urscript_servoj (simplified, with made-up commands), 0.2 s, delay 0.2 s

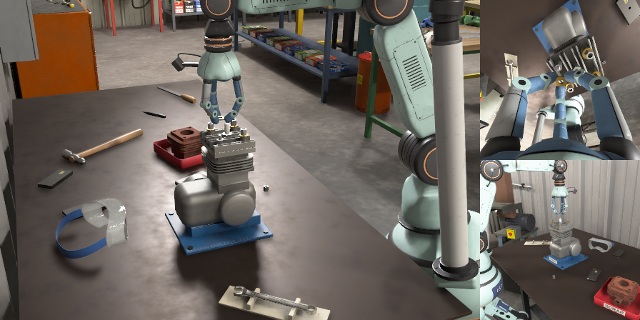R joints -25 7 79 -5 85 133, 417 181 301, 0 -1 -100, -31 -95 1, 17, tips 0 -15 146, 15 8 146, -14 9 147. Torso joints 207. Base. Camera -22 1242 711, 32 -86 -41, -94 -34 0
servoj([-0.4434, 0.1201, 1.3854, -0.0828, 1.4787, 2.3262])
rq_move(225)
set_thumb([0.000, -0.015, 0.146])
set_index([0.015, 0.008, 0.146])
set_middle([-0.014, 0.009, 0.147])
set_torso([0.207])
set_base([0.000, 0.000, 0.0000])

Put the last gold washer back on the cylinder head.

servoj([-0.4408, 0.1186, 1.4235, -0.0774, 1.4345, 2.3027])
rq_move(252)
set_thumb([0.000, -0.011, 0.145])
set_index([0.011, 0.006, 0.144])
set_middle([-0.009, 0.006, 0.144])
set_base([0.000, 0.000, 0.0003])
